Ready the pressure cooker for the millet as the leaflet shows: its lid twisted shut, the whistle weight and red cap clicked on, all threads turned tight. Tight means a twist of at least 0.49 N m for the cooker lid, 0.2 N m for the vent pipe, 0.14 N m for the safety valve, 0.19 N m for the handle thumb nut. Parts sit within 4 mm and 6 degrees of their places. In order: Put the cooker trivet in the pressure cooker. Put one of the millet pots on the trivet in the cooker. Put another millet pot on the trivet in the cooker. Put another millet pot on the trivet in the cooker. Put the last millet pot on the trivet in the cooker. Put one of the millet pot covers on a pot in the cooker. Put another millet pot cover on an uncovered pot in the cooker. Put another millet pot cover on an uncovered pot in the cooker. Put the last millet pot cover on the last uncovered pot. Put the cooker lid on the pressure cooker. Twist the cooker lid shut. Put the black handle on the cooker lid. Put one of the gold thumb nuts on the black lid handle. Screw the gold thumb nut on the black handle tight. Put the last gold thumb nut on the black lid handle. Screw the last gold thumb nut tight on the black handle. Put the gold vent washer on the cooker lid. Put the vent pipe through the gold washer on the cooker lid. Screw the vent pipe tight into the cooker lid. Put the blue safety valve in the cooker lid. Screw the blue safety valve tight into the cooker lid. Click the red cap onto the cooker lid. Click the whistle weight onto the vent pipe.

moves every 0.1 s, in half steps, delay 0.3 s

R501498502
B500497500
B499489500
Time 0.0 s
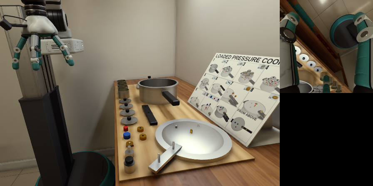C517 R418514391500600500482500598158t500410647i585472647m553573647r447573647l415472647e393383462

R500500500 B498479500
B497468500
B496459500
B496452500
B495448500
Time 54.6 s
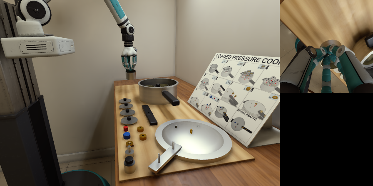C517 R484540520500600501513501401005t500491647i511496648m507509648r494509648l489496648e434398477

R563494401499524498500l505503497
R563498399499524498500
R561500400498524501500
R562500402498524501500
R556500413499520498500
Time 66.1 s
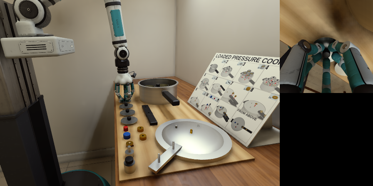C517 R475575467500600500498500400023t500481647i517494647m511516647r489516647l483494647e455412461

R499494498t500500499m499499499r503495500
R499472498t500505497i491503495m495493495r504494496l510503495
R499448498t500510494i484505492m491487491r508489492l517506491
R499434498t500514492i479507488m488483487r511485487l521507487
R502436499
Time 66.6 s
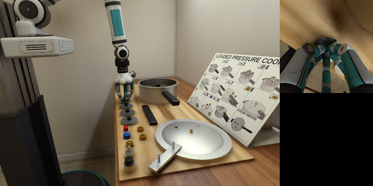C517 R475573467500600500498500400014t500484647i515495647m509512647r491512648l486495647e454410460

R504448500
R512452503m489484488r510486489l520506488
R529438510
R549428519500498500500
R574442529
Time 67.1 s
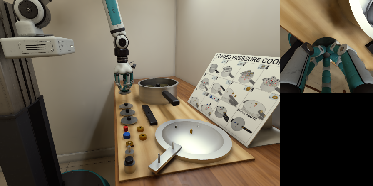C517 R476559467500600500498500400012t500486646i513496647m508511647r492511646l487496647e444399457

R593466537500498500500
R604486541500498500500
R607496542502498499500
R607500542502498499500
R604500541500496500500
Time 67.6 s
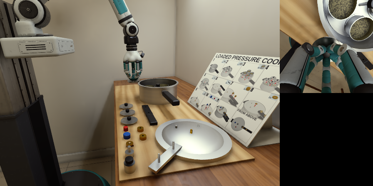C517 R494546475500600499500499400012t500486646i513496647m508511647r492511646l487496647e443398458

R604500541
R596498538
R576498530
R552498520501498497500
R526498508
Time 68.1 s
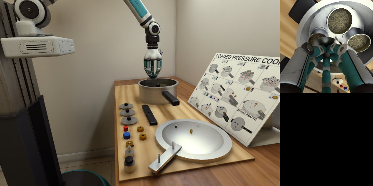C517 R523546486499600499502499400012t500486646i513496647m508511647r492511646l487496647e455414463

R507496501
R499498498502500499500
hold
hold
hold
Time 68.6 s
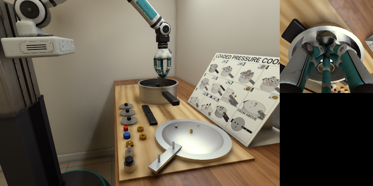C517 R533546490500600499503499400012t500486646i513496647m508511647r492511646l487496647e458418465

R498518496
R498540496
R498552496
R499550498
R499538498
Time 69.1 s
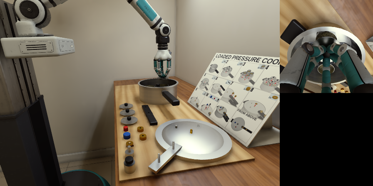C517 R533551490500600500503500400012t500486646i513496647m508511647r492511646l487496647e460421465

R499524498t500510495i485504492m492488492r508489492l515504492
R498510496t500503498i495502497m497496497r503496497l505501497
Rt500499500i501500500m500501500r500501500l499500500
hold
Rt500499500m501500500r500501500
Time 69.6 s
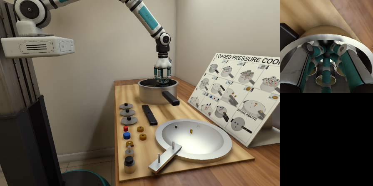C517 R533560490500600500503500400013t500486647i514495647m508512647r492511646l487496647e462427466

Ri501500500m501500500r500500499l499500500
Rt500497499i503499499m502502499r498502499l498499499
Rt500496499i504499499m502503499r497503499l496499499
Rt500497500
Rt500499500r499502500l497499500
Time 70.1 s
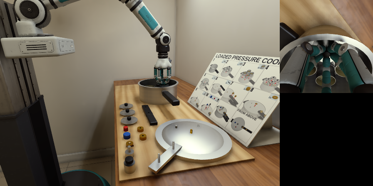C517 R533560490500600500503500400017t500483647i516495647m510513647r491513646l485495648e462427466

Rt500500501r500501501
Rr500500501
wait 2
R499472498
R497444499
R494426496i499500500
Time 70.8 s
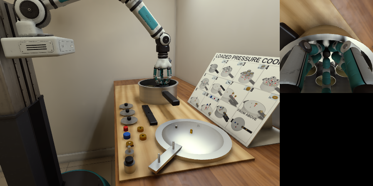C517 R533560490500600500503500400023t500481647i519494646m512516646r488516647l481494647e462427466

R485428487500502500500t500498500i501499500m501501500r499501500l499499500
R458452463500508500500t500495500i504498500m503504500r497504500l496498500
R429480439500514500500t500495500i505498500l495498500
R407498422500516500500
R398504416500518500500
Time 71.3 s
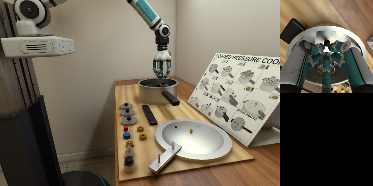C517 R531545489501600500502500400024t500480647i519494647m512516646r488516647l481494647e456414463

R394510413501518502500l499500500
R394512413499518503500
R397520414498518501500
R399532418500518500500
R409554426500516500500
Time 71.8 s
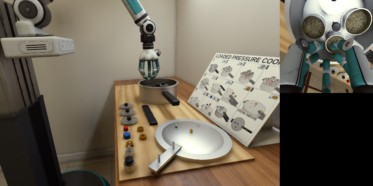C517 R506546468501600501486501401033t500475647i524492647m515520646r486520647l476492647e446400453

R423570437498512501500
R444566452499508503500
R460550468500506500500
R479526484500504500500
R490508494
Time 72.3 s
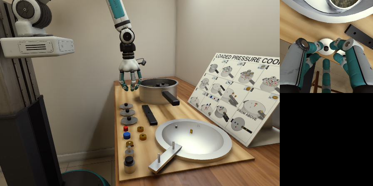C517 R482559449500600500472500404033t500475647i524492647m515520646r486520647l476492647e449401445

hold
R499500498
hold
R499498498
hold
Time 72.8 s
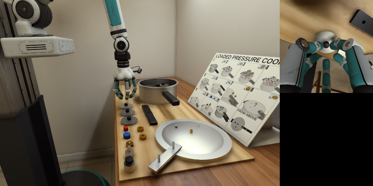C517 R478565446500600500470500405033t500475647i524492647m515520646r486520647l476492647e451404444

hold
R497524499t500504500i497501500m498498500r502497500l504501500
R497548499t500503499i497501499m498498499r502497499l504501499
R497550499t500507497i491503496m494493496r506492496l510503496
R499536498t500502500i498501500m499498500r501498500l502501500
R497518499t500503501i497501501m499498501r502497501l503501501
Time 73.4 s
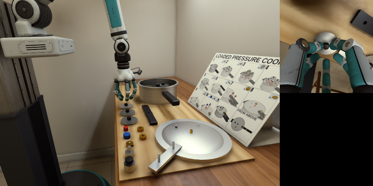C517 R478570446500600500470500405029t500478647i522493647m514519646r487518647l478493647e455408444

R497506499t500502501l501500502
R499500498t500504501i497501501m498498501r502497501l504501501
Rt500505500i495502500m497496500r503496500l505502500
Rt500505500i495502500r503496500l505502500
Ri495502500m497496500r504495500l506502500
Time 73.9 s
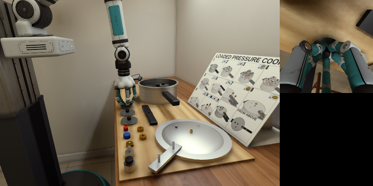C517 R478575446500600500470500405020t500483647i518494647m511516647r490514647l483494647e458412444

R497494499t500500499i499500499r501499499l501500499
R497476499t500506497i492502496m496494496r505493495l508503495
R500452500t500511494i485504491m492489491r509487490l515505490
R507434501t500515492i481506488m489485488r512483487l519507487
R519426507r511484488l519506488
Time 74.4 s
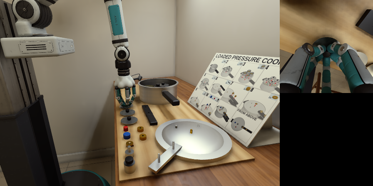C517 R478573446500600500470500405014t500485647i515495647m509513647r491512648l486495647e457411444

R538418515t500511494i485505491m491488492r509486491l516505491
R559416521t500510495i487504492m493490493r508488492l514504492
R576428528t500511494i485505491m492488492r509486491l515505491
R587446534t500513493i483505489m490487490r511485489l517505489
R597468536t500513492m490486490r511484488l518505488
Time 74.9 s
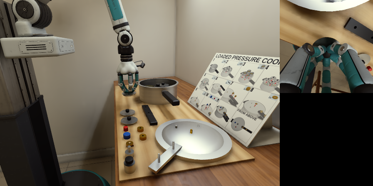C517 R487553449500600500470500405012t500486647i514496646m509512646r492511647l487496647e445398445

R601486536i483506489
R604496537t500511494i485505491m492488492r509486490l515505491
R602500538t500509495i488504493m493490493r508488492l513504493
R600500538
R597500536
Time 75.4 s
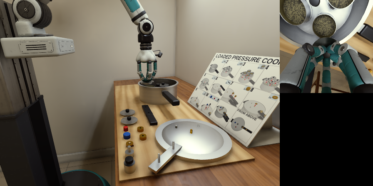C517 R513546459499600500470500405012t500487646i514496646m509512646r492511647l487496647e450403449

R577498527
R554498521i487504492l514504492
R529498510i487504493r507488492l513504492
R510498502
hold
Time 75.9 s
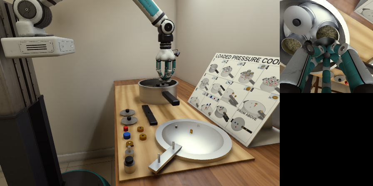C517 R535546468499600500470500405012t500486647i514496646m509512646r492511647l487496647e460416453

hold
hold
R499498498
R499502498
R495518498
R490538498
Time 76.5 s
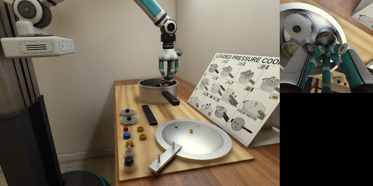C517 R537546468500600500470500405012t500486647i514496647m509512646r492511647l487496647e460417453

R493552499
R496552497
R499540498
R498526496t500507496i490503494m495493495r506491494l510503494
R497510499t500502498i497501498m498497498r502497498l503501498
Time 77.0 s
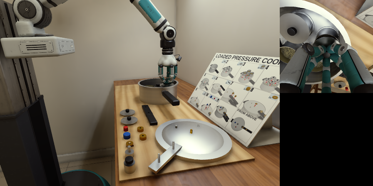C517 R536556468500600500470500405012t500486647i514496647m509512646r492511647l487496647e463423454

Rt500499500i501500501m501500500r501500500l501500500
Ri502499501m501500500r500500499l500500499
Rt500499500m501501500r500500499l500500499
Rt500499500i502499501m501501500r500501499l500500499
Rt500496500i505498501m503503500r499502499l498499499
Rt500495500i507498501m504504500r498503499l497499499
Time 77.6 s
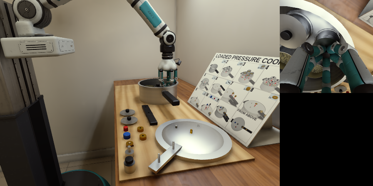C517 R536559468500600500470500405016t500485646i514496646m509513646r490513647l485495647e464425454

Ri507497502m504504501r498503500l497499500
Rt500495500i507497502m504504501r499502500
Rt500496501i507497503m503503502r500500501l499500501
Ri507497503m503503502
Rt500500501i503499502m500501502
Rt500504499i497501499m498497499r504495497l506502497
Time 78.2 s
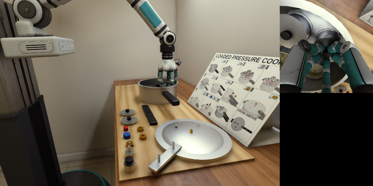C517 R536559468500600500470500405025t500479646i517495645m512516645r488516647l481494647e464425454

Rt500509496i490503495m494492495r508489493l513504493
R498498496t500512494i485505492m491488492r510486490l516505490
R498474496t500507496i489503494m494492494r507490493l512504493
R496448497t500503498i492503496m496495497r505493495l509503495
R496430495t500502499i494502497m497497498r504495497l507503497
R487428491500502500500t500501500i496502498m498498499r503497498l505502498
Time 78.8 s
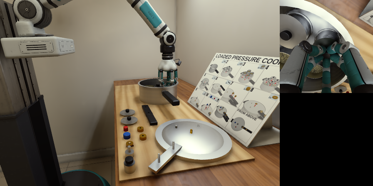C517 R536556468500600500470500405013t500485644i514495644m509512643r492511644l487496644e464424454

R461450470500512500500t500501500i498501499m499499499r501499499l502501499
R431478444500522500500t500500499i500500499m500500499r500500499l500500499
R411500425500528500500t500500499i500500499m500500499
R401510419500530500500t500499500i501500500m500501500r499500500l499500500
R397518419500532500500t500499500m501501500r499501500l499500500
